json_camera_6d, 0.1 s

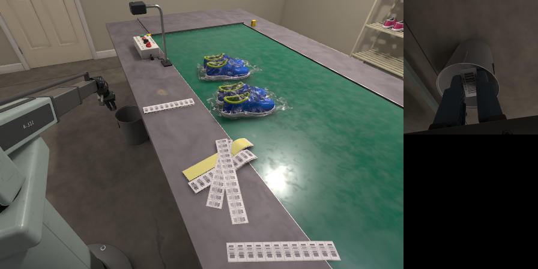R -586 -177 1458, 8 57 82, -95 28 -10, 19. Camera 1339, 1 -74 -67
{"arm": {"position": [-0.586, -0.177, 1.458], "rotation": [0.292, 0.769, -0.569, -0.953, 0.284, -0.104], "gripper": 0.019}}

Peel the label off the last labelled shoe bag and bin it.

{"arm": {"position": [-0.588, -0.184, 1.542], "rotation": [0.285, 0.797, -0.532, -0.953, 0.294, -0.070], "gripper": 0.014}}
